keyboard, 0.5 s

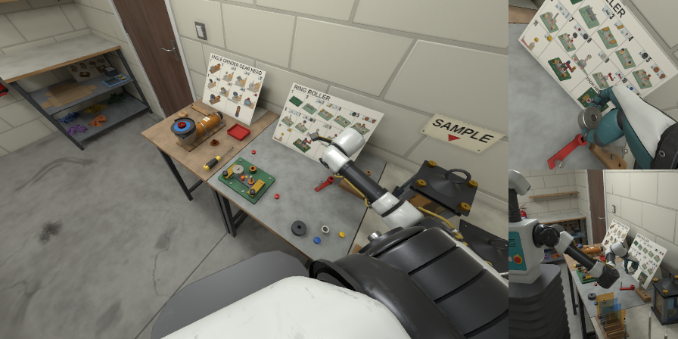R 318 582 508, 1 100 0, 39 0 92, 42, tips 15 18 124, 23 74 125, 6 75 125, -10 42 56, -22 41 51. Base. Head -22 52. Camera 701, 0 79 61, 100 0 0

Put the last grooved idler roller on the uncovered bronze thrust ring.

> a9 f6 q11 x14
